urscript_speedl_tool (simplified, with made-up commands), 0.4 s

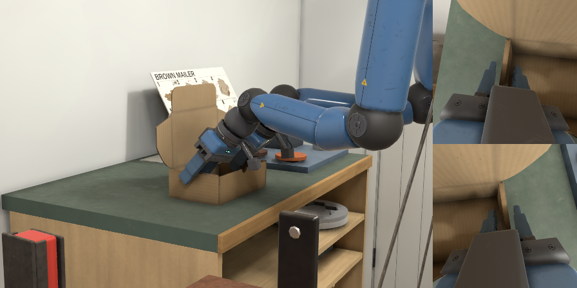R 60 317 1573, -44 76 48, 53 -21 82, 34. L -55 316 1397, -62 76 20, 53 22 82, 34. Base. Camera 371, 0 17 99, 100 -1 0

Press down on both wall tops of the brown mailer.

right: speedl(in_tool([0.029, 0.020, -0.102, -0.04, -0.42, -0.02]), a=5)
right: rq_move(163)
left: speedl(in_tool([0.028, -0.019, -0.101, 0.02, -0.42, 0.01]), a=5)
left: rq_move(163)
set_base([0.000, 0.000, 0.000])
